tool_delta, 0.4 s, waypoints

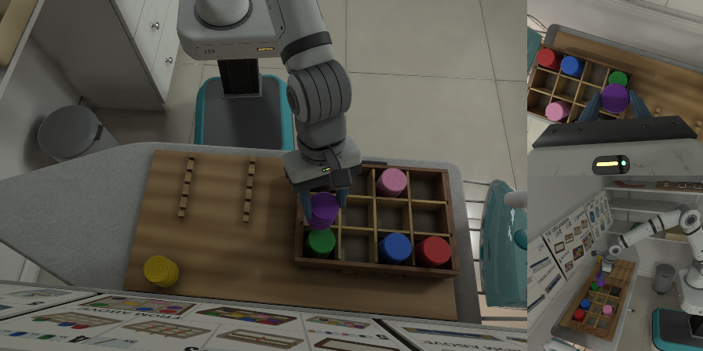R 86 600 200, 12 91 -39, -96 0 -30, 51. Base. Camera 1649, -3 92 39, 100 3 0

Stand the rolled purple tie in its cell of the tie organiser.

R537352516507501485494 B500500500
